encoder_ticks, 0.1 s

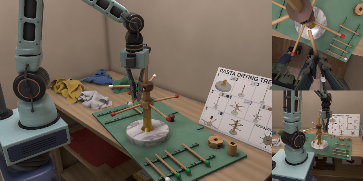R joints 27 5 5 120 -1 55 -56, 374 -140 272, -1 0 -100, 57 -82 -1, 8. Torso joints 397. Base. Camera -174 -966 700, 51 77 -38, 82 -57 -5
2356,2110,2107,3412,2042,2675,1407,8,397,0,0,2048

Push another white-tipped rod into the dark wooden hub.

2355,2117,2110,3415,2038,2658,1370,0,397,0,0,2048
